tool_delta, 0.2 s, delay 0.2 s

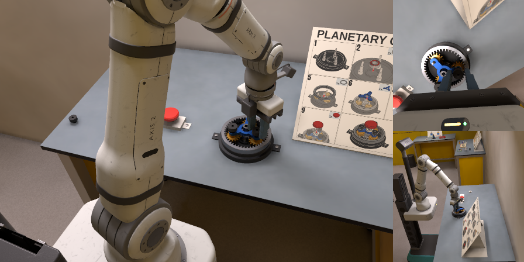R 111 632 639, 0 100 1, 61 0 -79, 31. Camera 710, -5 70 71, 100 7 0

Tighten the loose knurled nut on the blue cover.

R500500499500500399500
